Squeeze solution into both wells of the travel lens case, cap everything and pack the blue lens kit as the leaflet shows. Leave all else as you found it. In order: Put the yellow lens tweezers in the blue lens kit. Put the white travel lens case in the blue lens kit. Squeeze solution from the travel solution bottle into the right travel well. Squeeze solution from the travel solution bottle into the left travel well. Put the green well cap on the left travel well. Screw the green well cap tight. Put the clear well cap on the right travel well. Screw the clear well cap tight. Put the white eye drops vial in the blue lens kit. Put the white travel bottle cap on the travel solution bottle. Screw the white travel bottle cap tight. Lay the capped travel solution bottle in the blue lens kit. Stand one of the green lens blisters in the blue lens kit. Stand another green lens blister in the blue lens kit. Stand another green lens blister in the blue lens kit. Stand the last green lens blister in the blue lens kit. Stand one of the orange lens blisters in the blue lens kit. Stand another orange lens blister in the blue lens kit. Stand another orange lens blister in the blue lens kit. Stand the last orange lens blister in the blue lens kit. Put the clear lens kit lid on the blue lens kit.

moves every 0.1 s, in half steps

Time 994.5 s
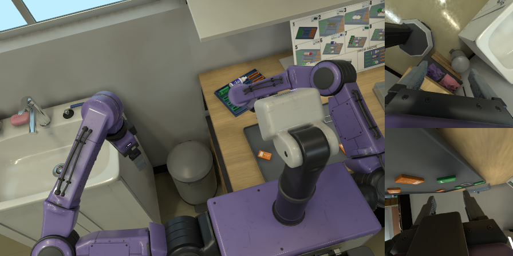C555 R558742416581554478526500597063e570661393 L429688361500600500431499573093e397674294

R508526498500506500500
R511538499498506501500
R511542499498504501500
R508540498e509530514
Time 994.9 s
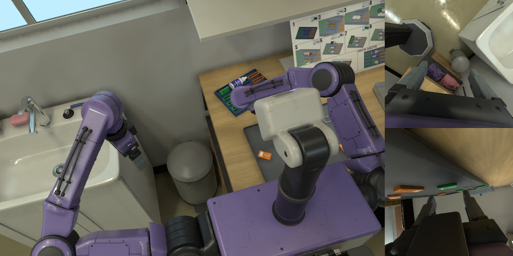C555 R559748416580554475529500596063e570665394 L429688361500600500431500573093e397674294

R505530497
R502516499
hold
R500502500
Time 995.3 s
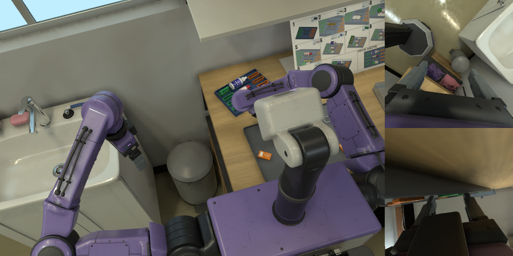C555 R560751416580554475529501596063e571668396 L429688361500600501431499573093e397674294

R500500500501500502496
hold
hold
hold
